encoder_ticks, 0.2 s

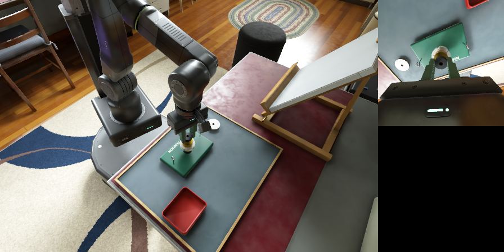R joints -21 18 91 0 71 -161, 469 83 116, 0 0 -100, 2 -100 0, 27. Torso joints 192. Camera 797 -129 670, -51 34 -79, 54 84 1
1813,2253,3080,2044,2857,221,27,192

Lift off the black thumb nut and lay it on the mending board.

1829,2243,3056,2044,2891,222,17,192
